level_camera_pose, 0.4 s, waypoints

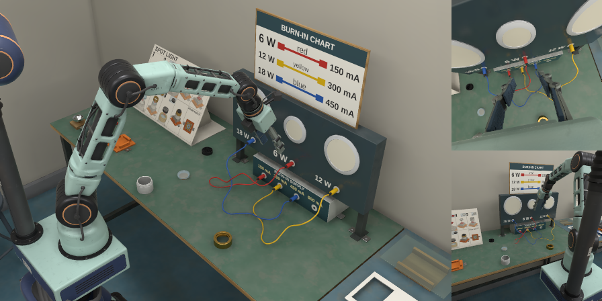R 135 945 1359, 34 88 32, 68 0 -73, 60. Base. Camera 1229, 0 58 81, 100 1 0
R534736590534588532568500427060 B500500500

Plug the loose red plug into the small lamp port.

R533736589534588532568500426060
